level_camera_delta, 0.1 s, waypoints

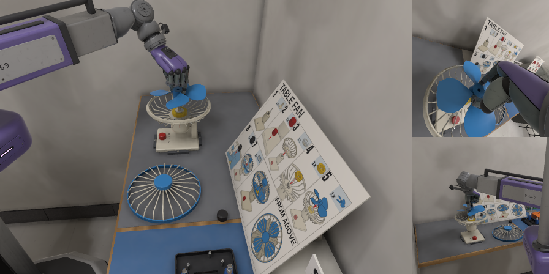R -82 393 752, 0 100 0, 84 0 -55, 9, tips 16 26 121, 15 68 123, 7 32 71, -8 28 65, -17 31 57. Camera 596, 1 61 79, 100 -1 0

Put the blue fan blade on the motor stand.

R500507500500494499491t500514496i502485497m500500500r500500499l501500501
